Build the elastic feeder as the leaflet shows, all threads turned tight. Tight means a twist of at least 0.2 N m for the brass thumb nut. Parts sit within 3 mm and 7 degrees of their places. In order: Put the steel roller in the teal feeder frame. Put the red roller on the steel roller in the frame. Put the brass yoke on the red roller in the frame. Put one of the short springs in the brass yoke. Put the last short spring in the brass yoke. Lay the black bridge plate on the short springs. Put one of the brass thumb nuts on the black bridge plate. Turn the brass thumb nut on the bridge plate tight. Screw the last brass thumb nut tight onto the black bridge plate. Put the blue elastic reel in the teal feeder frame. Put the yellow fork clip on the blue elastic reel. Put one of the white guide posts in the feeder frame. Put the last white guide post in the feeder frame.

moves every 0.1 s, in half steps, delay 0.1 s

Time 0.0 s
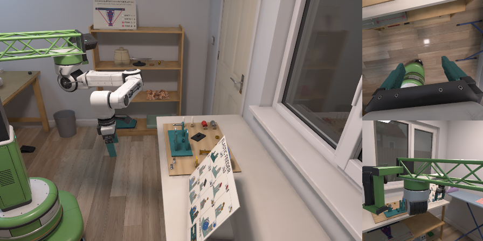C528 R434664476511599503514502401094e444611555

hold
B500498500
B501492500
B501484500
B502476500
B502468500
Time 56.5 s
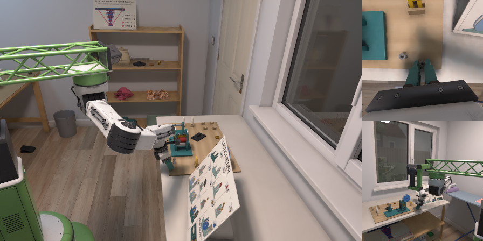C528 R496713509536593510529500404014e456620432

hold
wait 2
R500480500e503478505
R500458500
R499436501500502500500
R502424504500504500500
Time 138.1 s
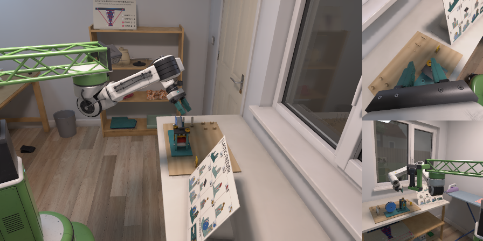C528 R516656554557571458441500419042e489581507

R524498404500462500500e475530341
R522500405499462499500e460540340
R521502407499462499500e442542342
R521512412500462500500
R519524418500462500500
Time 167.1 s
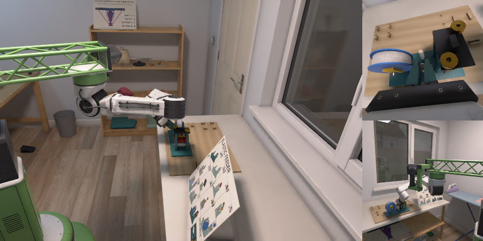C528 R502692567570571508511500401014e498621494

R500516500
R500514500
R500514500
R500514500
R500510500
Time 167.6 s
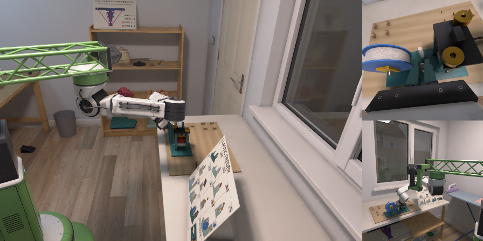C528 R502696567570571508511500401014e498624495

hold
hold
R500502500500500500510
R500502500500500500507
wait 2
R499488499
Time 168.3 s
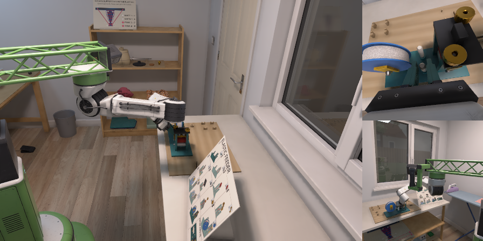C528 R503697567571570508511500401021e498625495

R497470500
R491450498
R481434497e499456499
R469424496e499450501
R461416495e494426516
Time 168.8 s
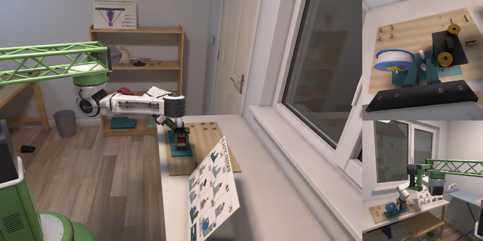C528 R500686567571570508511500401021e498619495

R459414495e491408519
R461418495500500500500e487420515
R466432496500500500540
R476448497500500500540
R484468500500500500540
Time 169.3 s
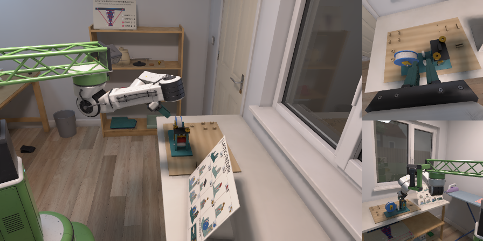C528 R490665566571570508512500401021e496600498

R496486499500500500540
R500498500500500500540
R500500500500500500540
R499500501500500500540
R500500500500500500540
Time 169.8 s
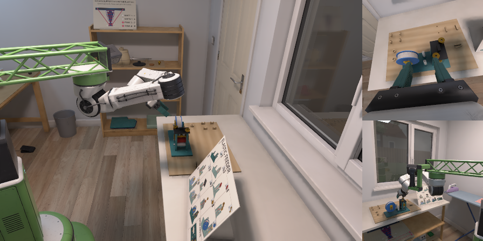C528 R488662566571570508512500401058e495597498

hold
hold
hold
hold
hold
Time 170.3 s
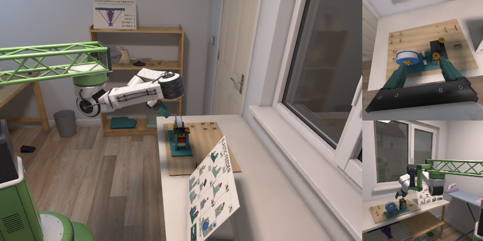C528 R488662566571570508512500401088e495597498

hold
hold
hold
hold
hold
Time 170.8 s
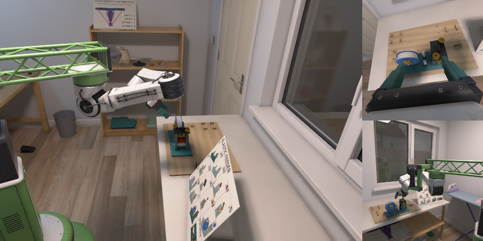C528 R488662566571570508512500401094e495597498

hold
hold
hold
hold
hold
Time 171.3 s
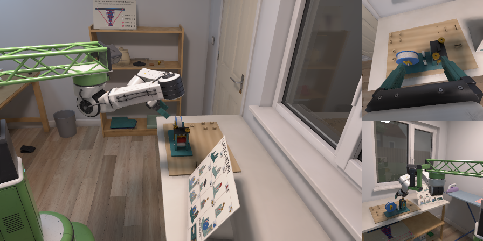C528 R488662566571570508512500401094e495597498

done
